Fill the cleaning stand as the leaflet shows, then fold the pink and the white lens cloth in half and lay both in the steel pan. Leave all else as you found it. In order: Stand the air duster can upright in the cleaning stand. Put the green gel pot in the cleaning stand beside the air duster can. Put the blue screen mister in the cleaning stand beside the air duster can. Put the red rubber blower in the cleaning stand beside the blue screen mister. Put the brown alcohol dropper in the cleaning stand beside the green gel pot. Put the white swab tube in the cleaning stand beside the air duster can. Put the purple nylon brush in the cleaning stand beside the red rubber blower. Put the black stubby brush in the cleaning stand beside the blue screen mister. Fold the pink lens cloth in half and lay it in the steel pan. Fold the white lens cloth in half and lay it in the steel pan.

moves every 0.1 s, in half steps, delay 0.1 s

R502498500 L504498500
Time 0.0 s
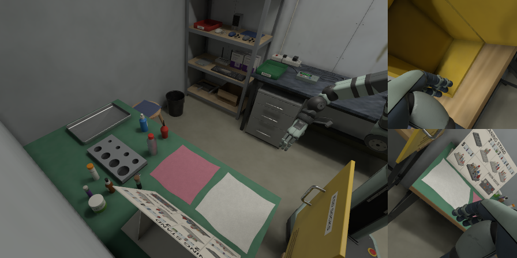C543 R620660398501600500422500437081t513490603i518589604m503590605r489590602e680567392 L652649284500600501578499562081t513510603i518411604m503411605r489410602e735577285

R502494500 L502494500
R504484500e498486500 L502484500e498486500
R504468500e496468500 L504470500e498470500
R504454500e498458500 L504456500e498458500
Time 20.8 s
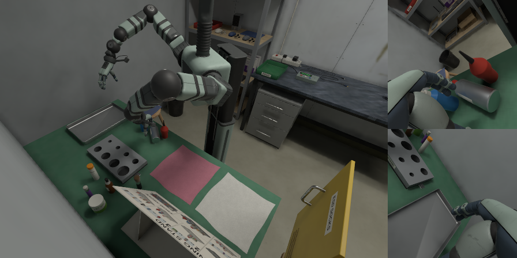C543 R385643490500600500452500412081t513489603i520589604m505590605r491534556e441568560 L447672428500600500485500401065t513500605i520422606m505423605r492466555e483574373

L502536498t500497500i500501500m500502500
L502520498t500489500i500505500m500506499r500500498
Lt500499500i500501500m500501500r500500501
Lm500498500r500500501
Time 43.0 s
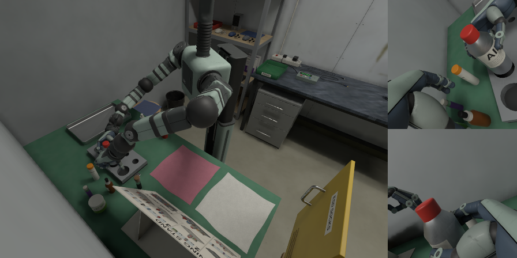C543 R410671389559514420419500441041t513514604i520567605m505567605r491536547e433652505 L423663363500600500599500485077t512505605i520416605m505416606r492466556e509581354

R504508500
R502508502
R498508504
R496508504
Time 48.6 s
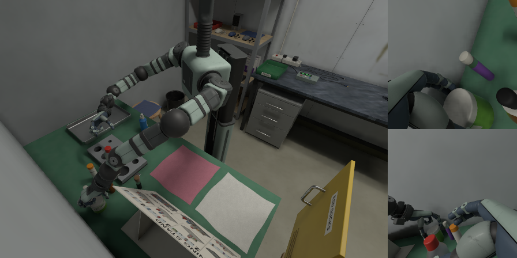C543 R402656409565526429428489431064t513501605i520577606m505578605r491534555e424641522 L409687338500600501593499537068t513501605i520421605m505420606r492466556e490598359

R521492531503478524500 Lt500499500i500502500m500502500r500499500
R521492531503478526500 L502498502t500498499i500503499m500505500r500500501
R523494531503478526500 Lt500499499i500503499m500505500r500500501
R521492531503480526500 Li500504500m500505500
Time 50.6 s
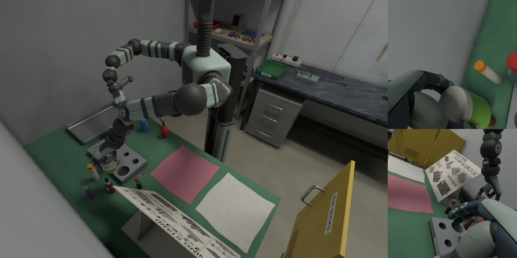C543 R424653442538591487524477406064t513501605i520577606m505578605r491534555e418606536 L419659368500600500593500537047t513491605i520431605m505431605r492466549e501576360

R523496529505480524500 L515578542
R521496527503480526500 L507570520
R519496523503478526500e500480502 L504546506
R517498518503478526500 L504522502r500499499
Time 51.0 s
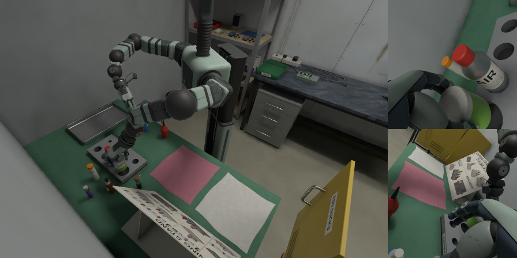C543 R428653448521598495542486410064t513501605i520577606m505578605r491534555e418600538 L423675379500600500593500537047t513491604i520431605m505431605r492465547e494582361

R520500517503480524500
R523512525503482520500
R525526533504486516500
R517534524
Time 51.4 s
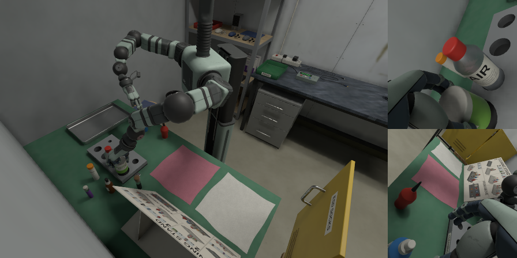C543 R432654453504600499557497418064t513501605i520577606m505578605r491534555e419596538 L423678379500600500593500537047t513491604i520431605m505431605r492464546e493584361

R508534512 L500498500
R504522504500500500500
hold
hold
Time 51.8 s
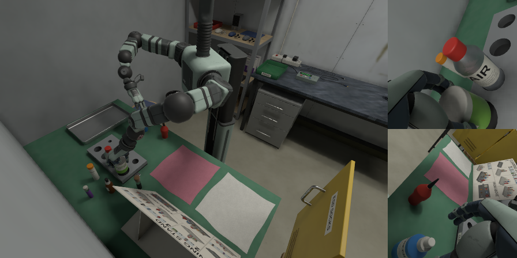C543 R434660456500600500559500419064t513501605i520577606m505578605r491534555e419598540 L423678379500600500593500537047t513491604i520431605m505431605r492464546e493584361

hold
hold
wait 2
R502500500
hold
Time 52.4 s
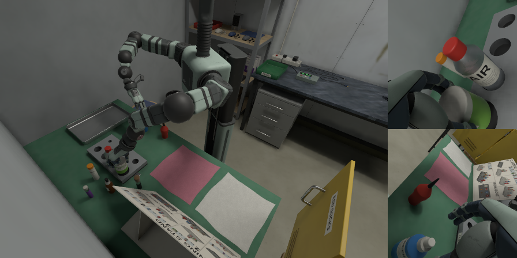C543 R434661456500600500559500419064t513501605i520577606m505578605r491534555e419598540 L423678379500600500593500537047t513491604i520431605m505431605r492464546e493584361

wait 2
L502500502
L502502502
L504506502
L504508502
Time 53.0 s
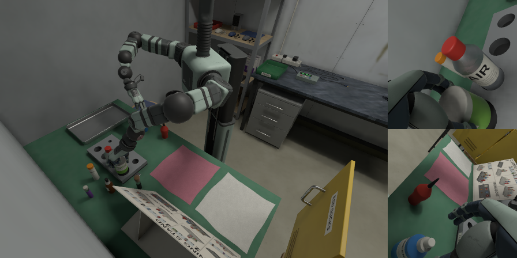C543 R434661456500600500559500419064t513501605i520577606m505578605r491534555e419598540 L423678379500600500593500537047t513491604i520431605m505431605r492464546e493584361

L504506502
L502506500
L502506500
L502506502
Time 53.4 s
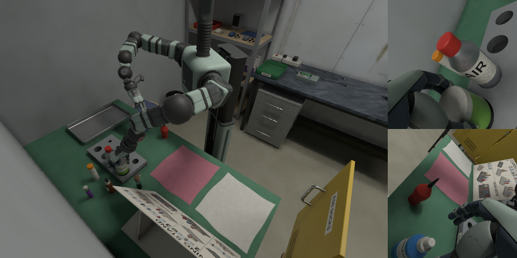C543 R434661456500600500559500419064t513501605i520577606m505578605r491534555e419598540 L423680379500600500593500537047t513491604i520431605m505431605r492464546e492585360

L502506502
L500506498
L500508496
L500508498
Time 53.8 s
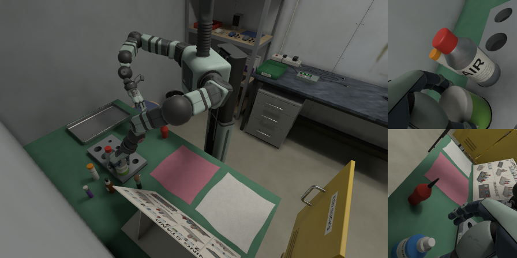C543 R434661456500600500559500419064t513501605i520577606m505578605r491534555e419598540 L423682378500600500593500537047t513491604i520431605m505431605r492464546e491586360

L502508500
L502508502
L502510502
L502510500
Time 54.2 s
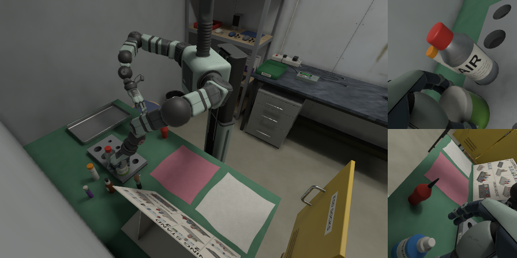C543 R434661456500600500559500419064t513501605i520577606m505578605r491534555e419598540 L423685378500600500593500537047t513491604i520431605m505431605r492464546e491588360

L502510500
L502508500
L502508500
L502510502
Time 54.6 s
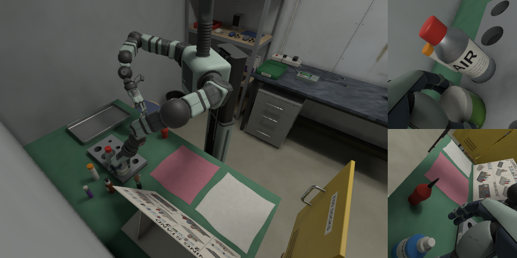C543 R434661456500600500559500419064t513501605i520577606m505578605r491534555e419598540 L423687378500600500593500537047t513491604i520431605m505431605r492464546e490589361

L502498500
L502496500
hold
hold
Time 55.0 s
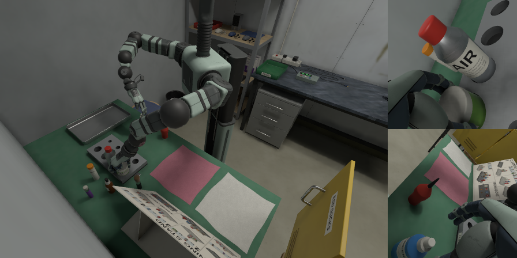C543 R434661456500600500559500419064t513501605i520577606m505578605r491534555e419599540 L423687378500600500593500537047t513491604i520432605m505432605r492464546e490589361

hold
hold
R500512502 Lt501479497i498511499m500509498
R498530502 Lt500493500i499504500m500503500
R498548500 Lt500501500i500499500m500499500
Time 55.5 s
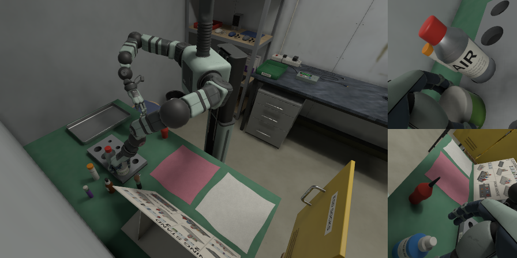C543 R433663456500600500559500419064t513501605i520577606m505578605r491534555e419599540 L423687378500600500593500537048t513491604i520431605m505431605r492464546e490589361

R498558500t500501500i500499500m500498500
R500562502t500504500i500496500m500495500
R502558502m500495500 Lt500501500i500498500m500498500
R502546502t500504500i500496500m500496500 L502500502t500503500i500496500m500496500
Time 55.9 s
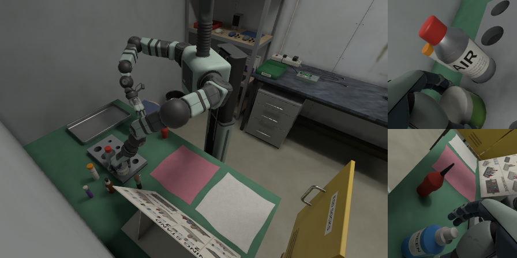C543 R433675456500600500559500419059t513503605i520575606m505575605r491534555e418605538 L423687378500600500593500537051t513494604i520430605m505430605r492464546e490589361

R502534502t500503500i500499500e496528494 L502496502t500507500i500493500m500493500r500501504
R502518500t500511500i500495500m500494499r500500498e500518496 L502484500i500493500m500493500r500502505
Rt500501500i500498500m500497500r500500501 L502466498t500504500i500496500m500496500r500502506
Rt500502500i500496500m500495500r500500501 L498442490t500501500r500501505
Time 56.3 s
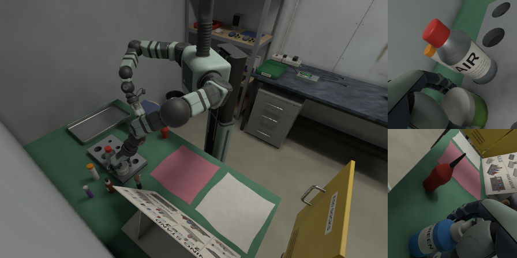C543 R433682456500600500559500419048t513510605i520571606m505569605r491534554e418609537 L423685378500600500593500537065t513500604i520422605m505422605r492466551e490588361

Rt500503500i500495500m500496501r500500501 L493428478500502500500t500497500i500502500m500502500r500500504
Rt500504500m500495500 L487434460500512500500t500494500i500505500m500505500
Rt500505500i500495500m500495500 L482450443500522500500
Rt500504500i500495500m500495500 L476466431500528500500t500498500i499500500m500501500
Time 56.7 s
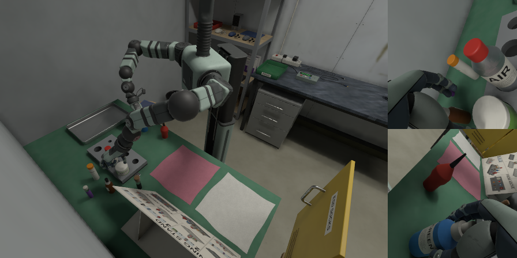C543 R433682456500600500559500419040t513512605i520566606m505565605r491534556e418609537 L421671372500600500595500531059t513497604i520425605m505425605r492466555e496581359

R502496500t500499500i500493500m500499500 L474478429500528500500t500492500i499503500m500503499
R502482502t500506499i500497499m500497499 L480488443500522500500t500498500i500501500m500502500
R500464502t501517497i499494499m500493498r500500498 L485494462500514500500t500495500i500502500m500503500
R500438500t502527493i499491497m500489496 L495496482t500501500m500501500
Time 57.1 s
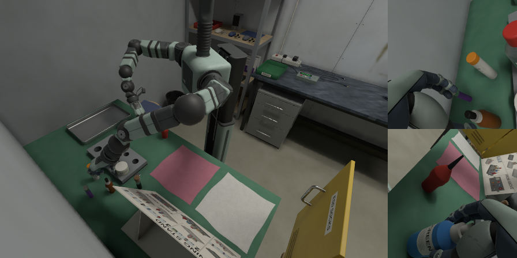C543 R433679456500600500559500419037t513513605i520563605m505562605r491534556e418609537 L415667358500600501599500513052t513492604i520427605m505428605r492466555e501582357

R498420494t502526493i499488497m500488496r500500497 L500496496498502500500i500501500e498510498
R487432474500510500500t502526493i498486497m499486496 Lm500499500e500508498
R473458453500520500500i498486497r500500498
R458480433500528500500r500500498
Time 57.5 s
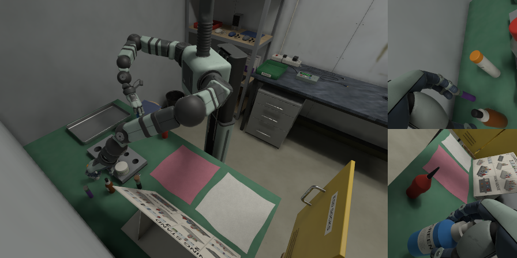C543 R431665452500600500555500417035t513515604i520563605m505562605r491534552e418601537 L415667356500600500599500511051t513492604i520428605m505429605r492466555e501583356

R448494421500532500500r500500498
R444498416500534502500e492512430
R446498416500536502500r500500498e496512428
R448498417498536502500
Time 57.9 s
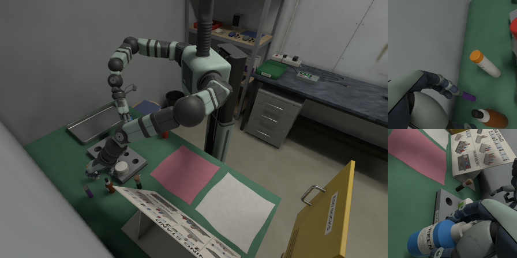C543 R419664434500600501533501406035t513515605i520562605m504561605r492534550e416601524 L414667356500600500599500511052t513492604i520428605m505428605r492466555e501583357

R448498419498534502500
R452498425500534500500r500501498
R458500433500536500500
R464502443498536502500
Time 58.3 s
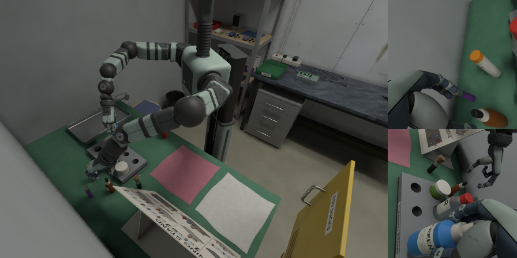C543 R407664417501600501507501400035t513515605i520562605m504561605r491534548e417601508 L415667356500600500599500511052t513492604i520428605m505428605r492466555e501583357

R467502451498532502500
R465504449500524502500r500501499
R465510447500514502500
R475518459
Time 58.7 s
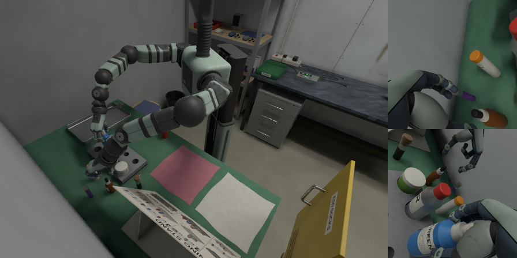C543 R399665404500600500486500401035t513515605i520562605m504561605r491535547e420602495 L415667356500600500599500511052t513492604i520428605m505428605r492466555e501583357

R487522480
R494514496
hold
hold
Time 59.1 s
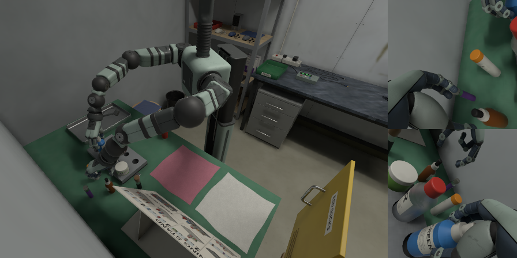C543 R396670399500600500485500401035t513515605i520562605m504561605r491536547e424605486 L414667356500600500599500511052t513492604i520428605m505428605r492466555e501583357

hold
hold
hold
hold
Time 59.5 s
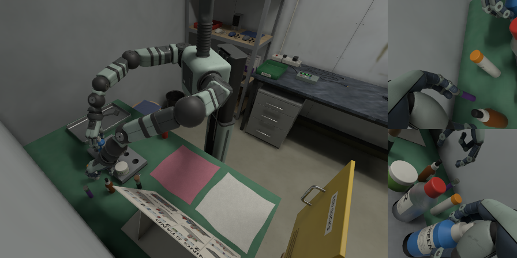C543 R396669400500600500485500401035t513515605i520562605m504561605r491536547e424605486 L415667356500600500599500511052t513492604i520428605m505428605r492466555e501583357

R504498504
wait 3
Rt501527492
R502502504
R504506504
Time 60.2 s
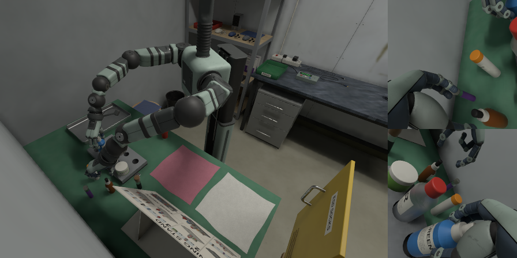C543 R396670400500600500485500401035t513515605i520562605m504561605r491536547e424605486 L415667356500600500599500511052t513492604i520428605m505428605r492466555e501583357

R504508502500500502500
R502508502
R502508502498500502500
R504508504
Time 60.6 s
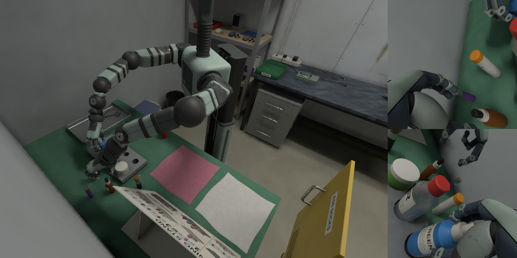C543 R396672399499600500485500401034t512515604i520563605m504561605r491536547e424606486 L415667356500600500599500511052t513492604i520428605m505428605r492466555e501583357

R504506504500500502500
R500506502
R500508500
R500508500
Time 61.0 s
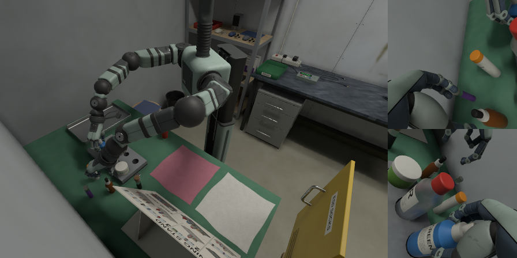C543 R396674399498600500485500401034t512515604i520563605m504561605r491536547e424607486 L414667356500600500599500511052t513492604i520428605m505428605r492466555e501583357

R502508502
R502508504
R502508504
R502508504
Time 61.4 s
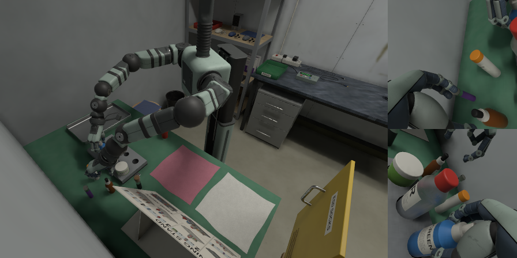C543 R396676399498600500485500401034t512515604i520563605m504561605r491536547e424608485 L415667356500600500599500511052t513492604i520428605m505428605r492466555e501583357

R502508504
R502508504
R502510504e506518496
R502510504
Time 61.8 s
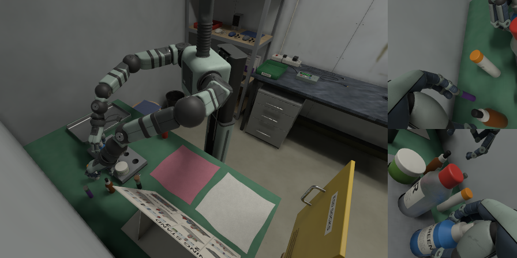C543 R396678399498600500485500401034t512515604i520563605m504561605r491536547e424610485 L415667356500600500599500511052t513492604i520428605m505428605r492466555e501583357

R502508504
R502498504
hold
hold
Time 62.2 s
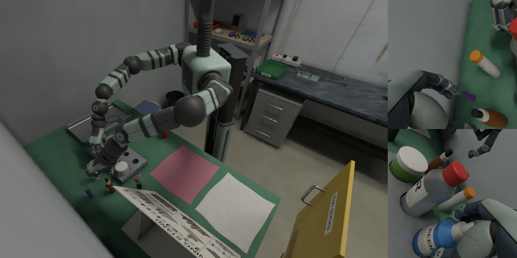C543 R396680399498600500485499401034t512515604i520563605m504561605r491536547e425612485 L415667356500600500599500511052t513492604i520428605m505428605r492466555e501583357

hold
hold
hold
Rt502524494i498488498m500488496
Rt501511498i499494499m501494498
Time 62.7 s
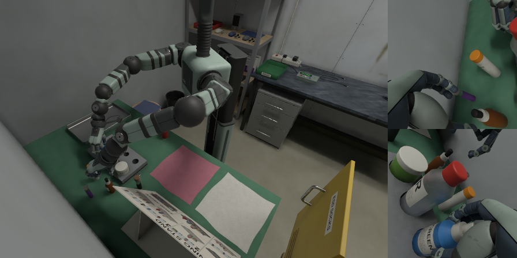C543 R396680399498600500485499401035t512515604i520563605m504561605r491536547e425611485 L415667356500600500599500511052t513492604i520428605m505428605r492466555e501583357

Rt500499500i501500500m500500501
Ri500501500m500501500
hold
Rt500501500
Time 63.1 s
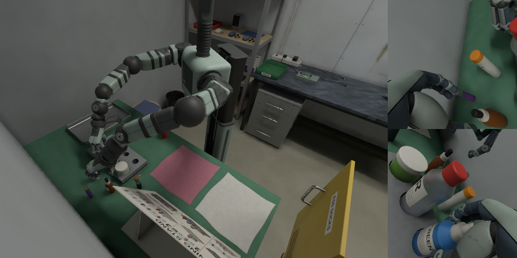C543 R396680399498600500485499401039t512512605i520564605m505563606r491536547e425611485 L415667356500600500599500511052t513492604i520428605m505428605r492466555e501583357

Rt500500499i500501500m500501500
Rt500497500i500504500m500504500
Rt500498500i500503500m500503500
Rt500496500i500505500m500505500r500499502
Rt500498500i500503500r500499504
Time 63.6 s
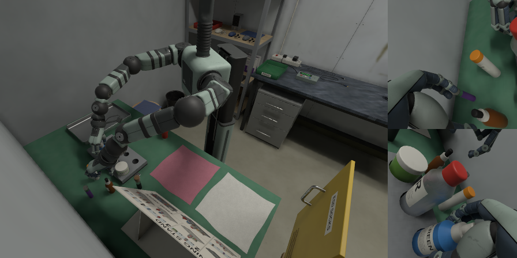C543 R396680399498600500485499401044t512510604i520567605m505566606r491536547e425611485 L415667356500600500599500511052t513492604i520428605m505428605r492466555e501583357

Rt500499500i500501500r500499504
Rr500499505
Rt500498500i500502500m501503500r500499505
hold
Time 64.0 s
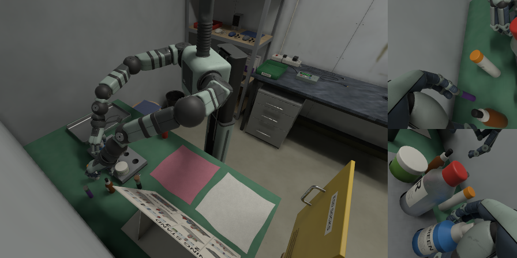C543 R396680399498600500485499401048t512508604i520569605m505569606r492534552e425611485 L415667356500600500599500511052t513492604i520428605m505428605r492466555e501583356

Rr500500502
hold
R502486504
R502470504
R506446504
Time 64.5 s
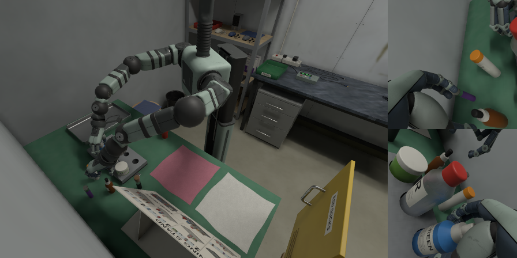C543 R396679399498600500485500401052t512507604i520571605m506572606r492534555e424611485 L414667356500600500599500511052t513492604i520428605m505428605r492466555e501583357

R510424506
R524414517
R539414527i500501500
R549434533500492500500t501496500i500504500m500504500e485470544
